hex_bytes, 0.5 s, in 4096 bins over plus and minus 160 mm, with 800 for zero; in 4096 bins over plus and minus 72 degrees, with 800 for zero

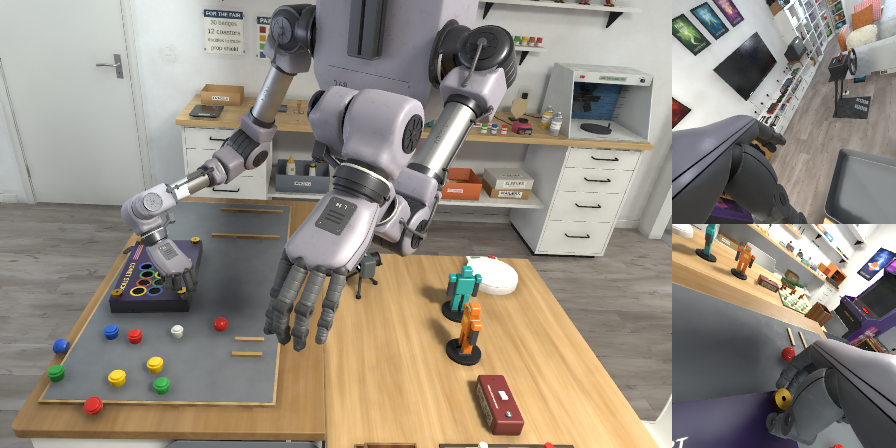R -342 772 1001, -1 100 0, 84 1 -54, 30, tips 15 24 125, 22 69 126, 5 69 125, -11 40 66, -27 37 59. L -4 361 456, 0 100 0, 58 0 82, 96, tips 15 12 123, 26 -105 124, 5 -106 125, -16 -106 122, -40 -102 103. Base. Camera 1723, 3 48 87, 100 -7 0

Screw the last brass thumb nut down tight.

7E97F27FA7FF7FB31FAEA800800800800800800800800800800800800800800800800800800800800800000800800800800800800800800800800800800800800800800800800
